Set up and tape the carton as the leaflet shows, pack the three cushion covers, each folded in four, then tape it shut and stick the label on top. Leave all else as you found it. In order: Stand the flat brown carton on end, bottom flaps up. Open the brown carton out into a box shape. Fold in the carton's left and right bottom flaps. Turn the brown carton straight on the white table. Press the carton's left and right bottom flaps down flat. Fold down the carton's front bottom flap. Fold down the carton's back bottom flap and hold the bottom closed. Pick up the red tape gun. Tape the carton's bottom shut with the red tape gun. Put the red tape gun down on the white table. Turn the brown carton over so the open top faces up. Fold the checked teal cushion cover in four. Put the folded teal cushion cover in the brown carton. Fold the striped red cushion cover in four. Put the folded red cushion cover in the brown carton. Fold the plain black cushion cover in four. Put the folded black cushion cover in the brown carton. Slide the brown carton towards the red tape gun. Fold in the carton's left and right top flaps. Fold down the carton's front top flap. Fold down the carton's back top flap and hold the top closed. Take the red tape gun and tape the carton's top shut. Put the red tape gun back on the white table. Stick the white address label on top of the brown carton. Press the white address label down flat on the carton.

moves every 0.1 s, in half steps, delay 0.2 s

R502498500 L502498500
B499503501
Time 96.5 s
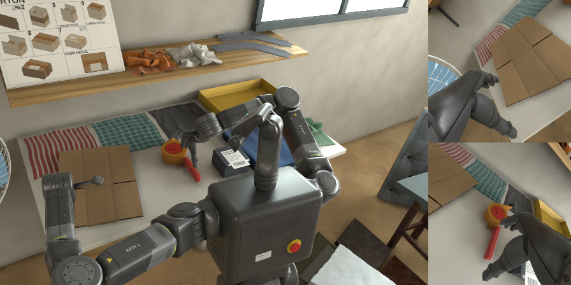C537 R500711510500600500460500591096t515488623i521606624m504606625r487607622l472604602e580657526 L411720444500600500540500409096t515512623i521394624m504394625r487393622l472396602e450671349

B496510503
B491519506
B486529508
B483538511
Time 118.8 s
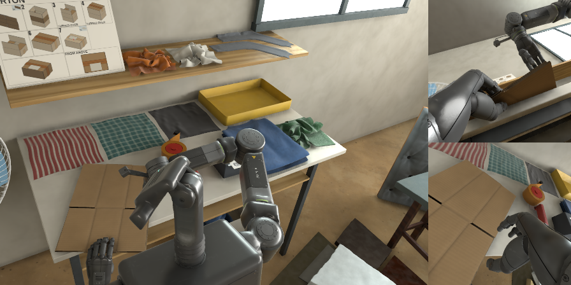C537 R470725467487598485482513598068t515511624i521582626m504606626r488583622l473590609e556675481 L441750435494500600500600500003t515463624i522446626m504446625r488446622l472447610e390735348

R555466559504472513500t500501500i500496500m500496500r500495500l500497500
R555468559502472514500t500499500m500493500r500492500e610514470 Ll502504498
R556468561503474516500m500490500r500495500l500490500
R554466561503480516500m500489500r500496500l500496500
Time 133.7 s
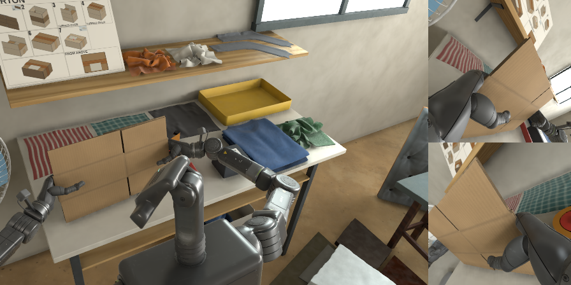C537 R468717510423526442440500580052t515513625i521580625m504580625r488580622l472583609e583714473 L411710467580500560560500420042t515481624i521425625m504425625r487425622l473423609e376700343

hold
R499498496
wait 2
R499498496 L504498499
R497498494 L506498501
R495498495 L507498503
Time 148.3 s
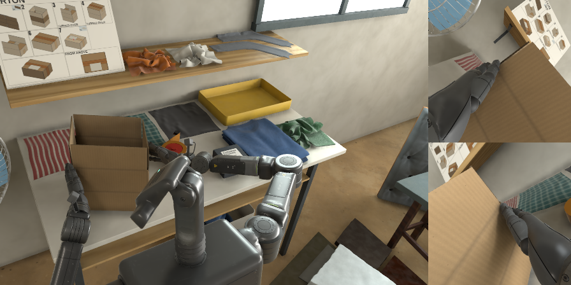C537 R457717499412524458457500590027t552605575i526642599m504653602r482645597l461621588e581686477 L424710473545500589589500455030t557397573i527357597m504346602r482355598l460377585e420761359

R501496492502514498500t505498500e469428497 L514498501500490502500t495499502
R498500488501512496500t504499500e477458498 L513498502500492500500t496499502
Rt504498500e488482500 Lt500500501
Rt501499500 Lt499500501
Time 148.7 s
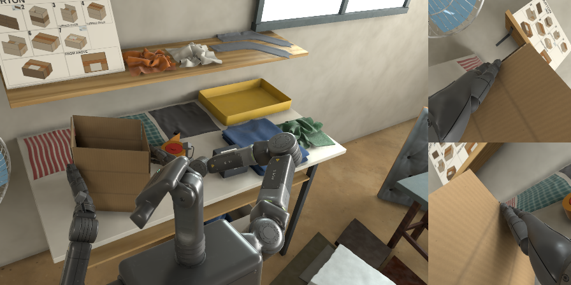C537 R456717497410524465464500593028t554605575i527643598m504653602r482645597l461621588e576672477 L425710474540500592592500460031t558397574i527357597m504346602r482355598l460377585e425763361

R498502498t502499500 Lt499500501
Rt499500501 Lt499500501
R499498496t499500501
Rt501499500 Lt501500500
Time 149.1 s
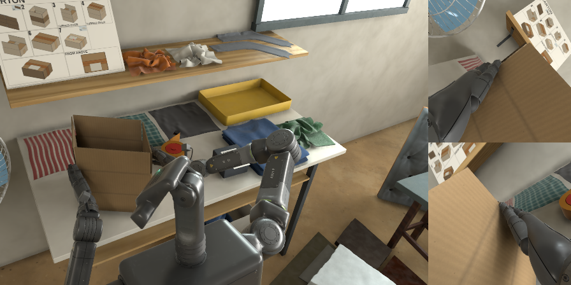C537 R456718497409525467466500594029t555604574i527643598m504653602r482645597l461621588e575670477 L426710474538500592592500462030t557397575i527357597m504346602r482355598l460377585e427763362

hold
R497498494 L499498496
R495498493t501499501 Lt498500501
Rt502499501
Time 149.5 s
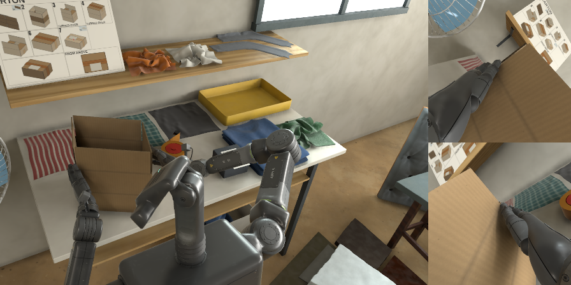C537 R456718497409526467466500594029t554604574i527643598m504653602r482645597l461621588e575670477 L426710474538500592592500462031t558397575i527357597m504346602r482355598l460377585e427763361

Ri500502497
R500498498
Rt501499501 L500498498t499500501
R507498503i500502498 L495498493t498500500
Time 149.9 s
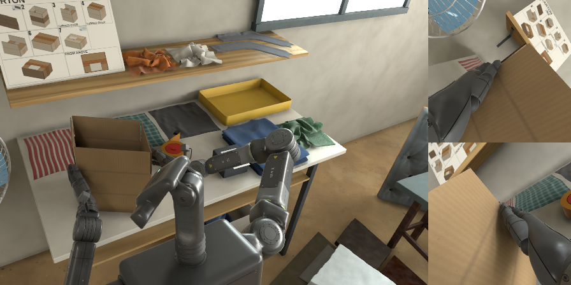C537 R456718496409526467466500594029t554604574i527643598m504653602r482645597l461621588e574670477 L426710474538500592592500462030t556397575i527357597m504346602r482355598l460377585e427763361

R514496510 L487498486t497499500
R517496513t502500500i500502497e526526497 L483498483
R517498513i500502498 L483498483t497499500
R519498513i500499500 L480498481t498500500
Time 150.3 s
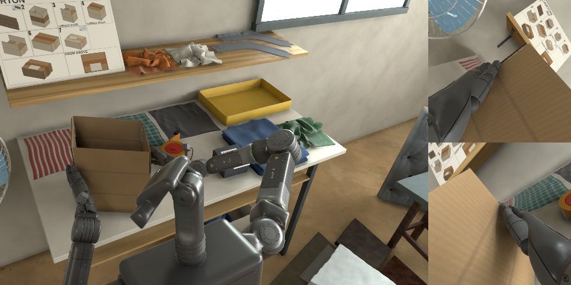C537 R458717498409526467466500594030t554604575i527644596m504653602r482645597l461621588e578672477 L425710472538500592592500462030t554396575i527357597m504346602r482355598l460377585e425763359

R517498513t503499500e528526495 L480498481t499500500
R517498513i500499501 L480498481t503500500
R519498513t503499500 L483498483
R519496513t503499500 L483498483
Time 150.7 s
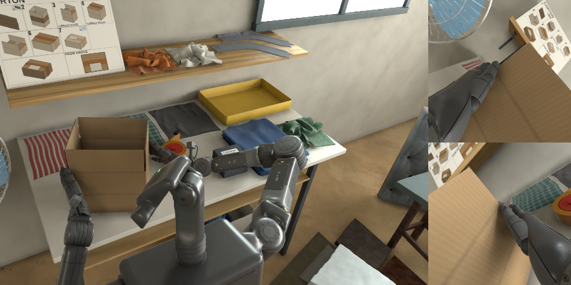C537 R461718501409526467466500594029t556604574i527643596m504653602r482645597l461621588e582676476 L421710469538500592592500462029t552396575i527357597m504346602r482355598l460377585e423762356

R517496513 L485496482t501500500
R509498506 L490498488
R504498501t499500500 L495498495
Rt497501500 Lt501500500
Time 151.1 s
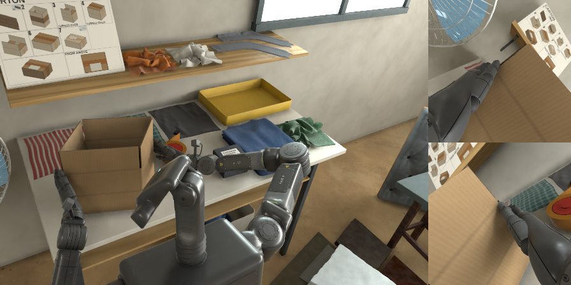C537 R465717504409526467466500594031t559603574i527644596m504653602r482645597l461621587e586681475 L417710466538500592592500462030t555396575i527357597m504346602r482355598l460377585e420761352

R500498498t497501500
Rt498501500 Lt501500500
Lt499500500
Lt499500500
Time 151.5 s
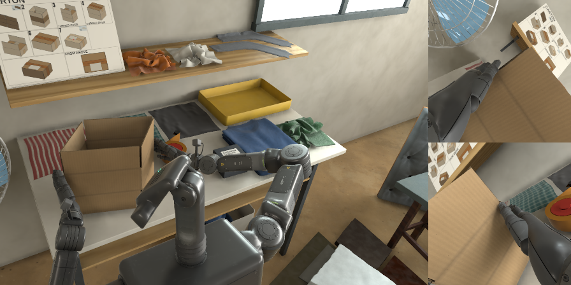C537 R465718504409526467466500594030t556603574i527644596m504653602r482645597l461622587e587682475 L417710466538500592592500462030t557397575i527357597m504346602r482355598l460377585e420761351

R500498498 Lt499500500
hold
hold
R502496498
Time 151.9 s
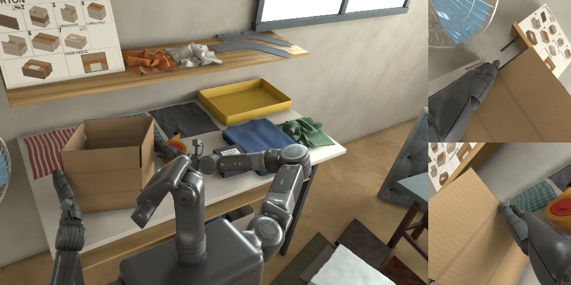C537 R465718504409526467466500594029t556604574i527644596m504653602r482645597l461622587e587682475 L417710466538500592592500462030t555396575i527357597m504346602r482355598l460377585e420761351

hold
R497496494 L502498500
R488498490 L509498504
R483498485 L514498510
R483496483 L516498511e508504519
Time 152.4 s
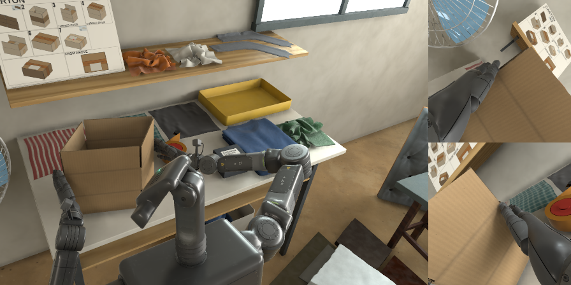C537 R465718504409526467466500594029t555604574i527644596m504653602r482645597l461622587e586681475 L417710466538500592592500462030t555396575i527357597m504346602r482355598l460377585e420761352

R483496483 L518498511t499499500e508504519
R481498483 L519498513e510504521
R483498483 L517496513t500500501
R482498481i500499501 L517498513
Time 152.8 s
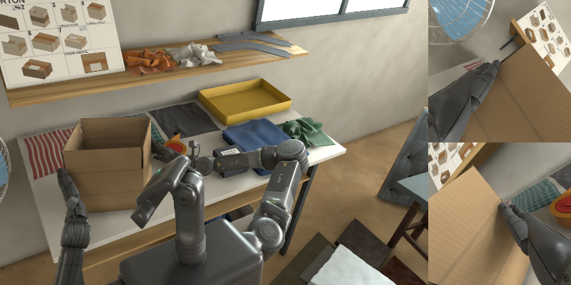C537 R462718502409526467466500594029t555604574i527644596m504653602r482645597l461622587e583678476 L420710468538500592592500462030t556396574i527357597m504346602r482355598l460377585e422762355

R482498481 L519498513t501501501
R482498481 L517498513
R485498482 L517498513
R485496482t501499501 L517498513e503496516
